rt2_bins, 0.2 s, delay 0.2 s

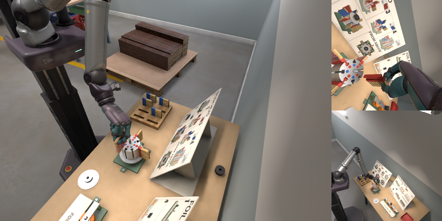R 534 -20 1063, 19 -45 -87, 94 33 3, 7, tips 15 35 124, 24 56 126, 7 57 125, -10 42 56, -22 42 51. Base. Camera 925 -215 1625, -46 54 -71, 74 67 3

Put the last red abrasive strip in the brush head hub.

0 128 128 125 128 128 128 255 128 128 128 128 128 128 128 128 128 128 128 128 128 128 128 128 128 128
